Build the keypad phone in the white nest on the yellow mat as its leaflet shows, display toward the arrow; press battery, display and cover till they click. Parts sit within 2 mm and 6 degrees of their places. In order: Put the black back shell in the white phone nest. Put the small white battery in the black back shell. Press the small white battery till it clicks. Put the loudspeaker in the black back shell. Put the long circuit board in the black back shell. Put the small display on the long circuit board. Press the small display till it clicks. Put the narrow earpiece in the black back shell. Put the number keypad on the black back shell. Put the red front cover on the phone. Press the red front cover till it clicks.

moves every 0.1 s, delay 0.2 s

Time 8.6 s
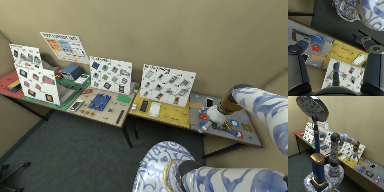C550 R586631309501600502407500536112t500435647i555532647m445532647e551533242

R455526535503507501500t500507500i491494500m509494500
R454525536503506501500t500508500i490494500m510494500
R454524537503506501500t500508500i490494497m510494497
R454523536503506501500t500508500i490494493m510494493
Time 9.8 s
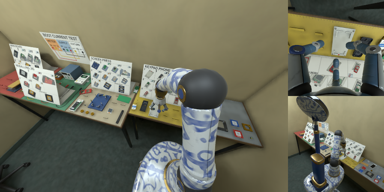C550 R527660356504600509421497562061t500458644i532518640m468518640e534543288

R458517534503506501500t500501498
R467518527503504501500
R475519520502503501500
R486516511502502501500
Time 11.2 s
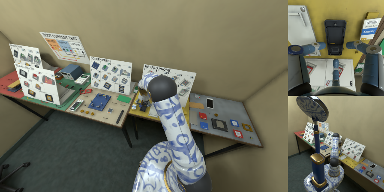C550 R503674375503599514429493570059t500462639i532518639m468518639e516561305

R502509502
R501507501
R501506501
R501504500
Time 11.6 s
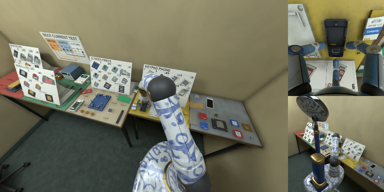C550 R504676375504599513430493571059t500462639i532518639m468518639e516562306

R500502500500501500500
hold
hold
hold
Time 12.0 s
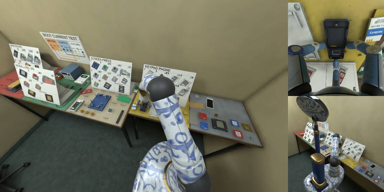C550 R504678376504599513431493572059t500462639i532518639m468518639e516563307

Rm499501500
hold
hold
R500501500500499499500t500504496i496498493m505497493
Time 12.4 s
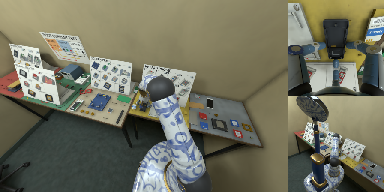C550 R504678376504599513431493572059t500462639i532518639m467518639e516563307

R500502500500499498500t500511493i491495493m510494493
R500502500499500498500t500506498i497499500m503498500
R500501500499500498500t500502501i497498502m503499502
hold
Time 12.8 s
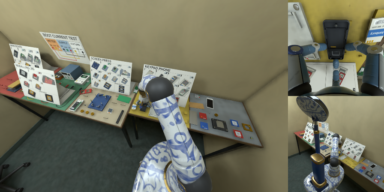C550 R504679376506599513430495571048t500468635i528518635m474515634e514564308

R501502500t500501499i497497499m502499499
hold
hold
hold
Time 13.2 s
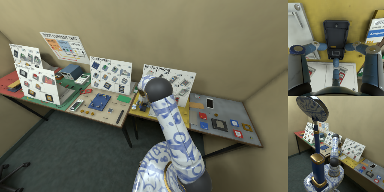C550 R504679376507599512430496571048t500467637i528518637m474515636e514564308

R501499500
R501495500
R500492500t500503499i497496498m501499498
R501489500t500505498i496495497m502499498
R509486497t500506497i495495496m503498497
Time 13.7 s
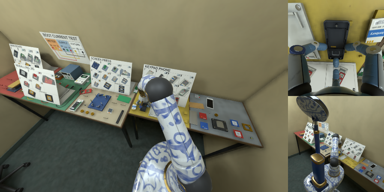C550 R504677376507599512430496571048t500467636i528518637m475515636e514563307

R518486492t500508494i493493493m505497495
R530490485499499500500t500508494
R538495482499498500500i493491494
R536501483499498499500
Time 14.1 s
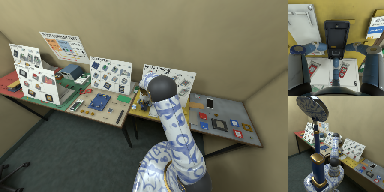C550 R508673374507599513430496571046t500467635i528519635m477513632e517560304

R528504486499499499500
R518506491e505498500
R510506495499500500500e501501501
R503505498i494489495
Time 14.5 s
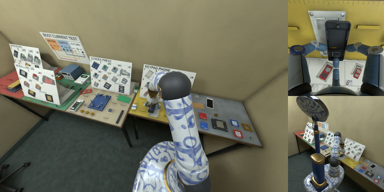C550 R522673367507599512428497569044t500467633i528520634m480511630e525554302

hold
hold
hold
hold
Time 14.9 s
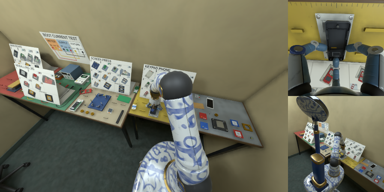C550 R525674366507599511428497569044t500467633i528520634m480511630e525554302

hold
hold
R504504502500499503500
R507507504500499506500
R507508504500499506500
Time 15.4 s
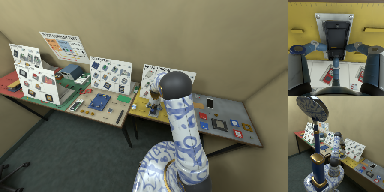C550 R525675366506599511428497569044t500467633i528520634m480511630e525554302

R504507503500499504500
R502506501
R501505501500500501500
hold
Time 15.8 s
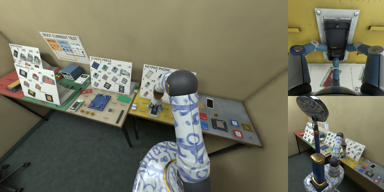C550 R527678367500599511427492568044t500467633i528519634m480511629e531556306

Ri494488495
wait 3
Rt500504499i496495498
Rt500501500i499500500
Rt500499500i501501501m499501500
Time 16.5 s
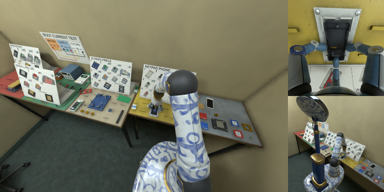C550 R527679367499599511428492568044t500467633i528519634m480511630e531556307

Rt500498502i502501503m498501500
Rt500497504i503501504m497502500
Rt500497504i503502504m497502500
Rt500498504i504501505m491505508
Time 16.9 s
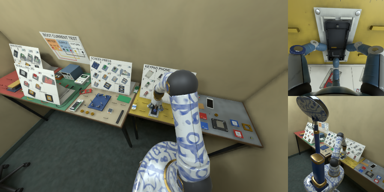C550 R527679367499599511428492568047t500466634i530520636m479512630e531556307

Rt500496504i502499502m491505509
Rt500497502i502498501m492505508
Rt500495502m495503504
Rt500498499
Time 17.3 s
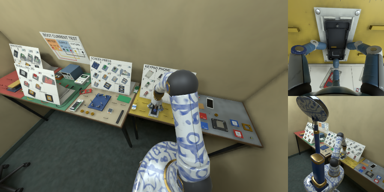C550 R527678368499599511428492568056t500464638i532521640m471517637e531556307

Rt500499497i500499500
Rm498501501
Rt500499499
R500500499t500499503m497501501
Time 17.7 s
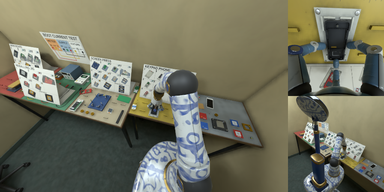C550 R527678368499599511427492568058t500463636i533519640m469518639e531556306

R501497499t500499504m497501502
R501493500
R500489500m499500500
R500491500m501500499
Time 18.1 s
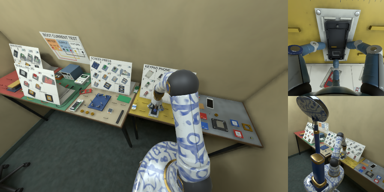C550 R527678367499599511427492568060t500462639i533519640m466519640e531556306

R500496500
hold
hold
R500494500t500504496i496498494m505497494
R498489500t500505494
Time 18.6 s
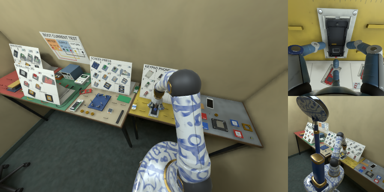C550 R527675367499599511428492568060t500462639i533519640m467519639e532554304

R490488501500499500500t500504495i496498494m504497494
R479491502i497498497m502498497
R464494504501498499500t500501499
R453496505501497498500t500501499m501500500
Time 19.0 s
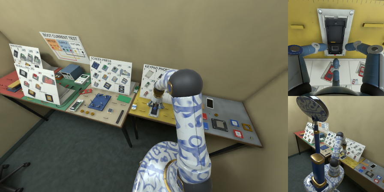C550 R525671368499599511427492568050t500467634i529517634m472516634e531553303

R447498505501497498500t500502499m501500500
R446500505501497499500t500500502i496498499m504498499
R448501505501496499500t500500501i499500500m501500500
R452502505501497499500t500501500i498499500m502499500
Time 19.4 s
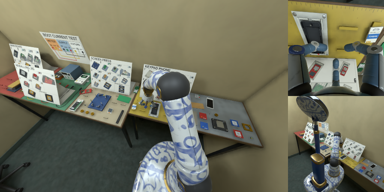C550 R507669370501599512425493565047t500468633i527515633m473515633e521555302

R462504504501498499500t500502498i501501500m499501500e476513500
R471506503501498500500m499501500
R481507501
R491507501501499500500
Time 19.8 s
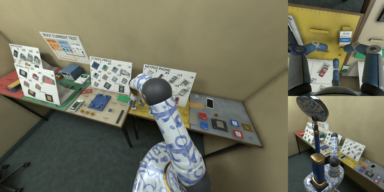C550 R485671372502599513422494562044t500469633i525515632m475515632e509563303

hold
hold
hold
R500500500
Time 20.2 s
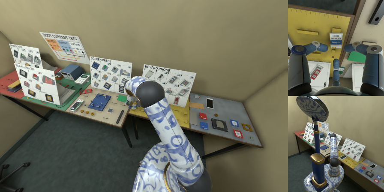C550 R481673372502599514421493561045t500470633i526515632m474515632e507564303

hold
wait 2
R500505500
R500511501
R501513501
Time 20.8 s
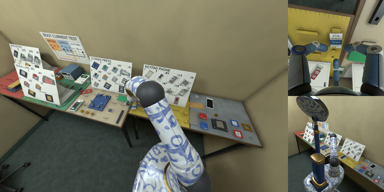C550 R481673372502599514421493561045t500470633i526515632m474515632e507564303

R501512500
R500509500
R500506500
R500503500
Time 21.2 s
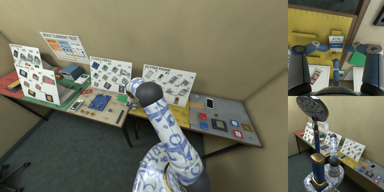C550 R481678373502599514421493561045t500470633i526515632m474515632e506567305

hold
hold
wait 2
R500499500500501500500t500504500i496497500m504497500
Rt500509500
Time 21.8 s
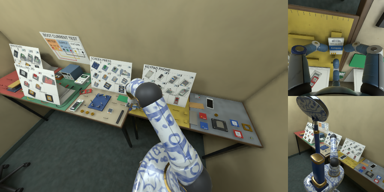C550 R481680373502599514421493561045t500470633i526515632m474515632e506568305

R500500500t500506500
Rt500501500i499499500m504498500
Rt500498499i500499499m504498500
Rt500500499i499499499m501500500
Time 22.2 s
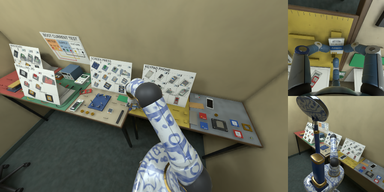C550 R481680373502599514421493561037t500474633i524515633m478513632e505568305

Rt500503498i496497498m502499498
Rt500503499m501499499
hold
R500497500
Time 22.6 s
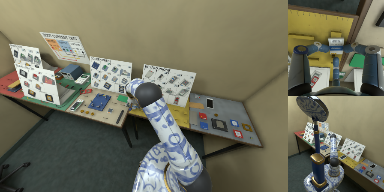C550 R481680373502599514421493561035t500474632i523514632m480512631e505568305

R500493500
R501490500
R502489499
R508486498500501500500
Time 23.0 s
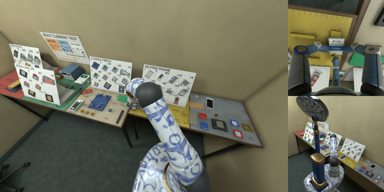C550 R481677373502599514421493561034t500474633i523515632m481511631e506567305

R516482497501502500500
R532484493501503500500
R545489490502504499500
R554494489502505499500
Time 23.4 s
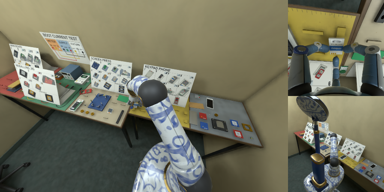C550 R489671371502599515423492563034t500474633i523515632m481511631e511560301

R555498488501505499500t500504498i497495498m501500499
R553501488501505499500
R548502490502505499500t500505498i496495498m502499499
R540505491501504499500
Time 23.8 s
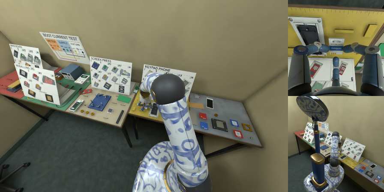C550 R509670367504598518427491568034t500474633i523515632m481511631e518554298

R530507493500503499500
R518508496500502499500
R509507498
R503505499
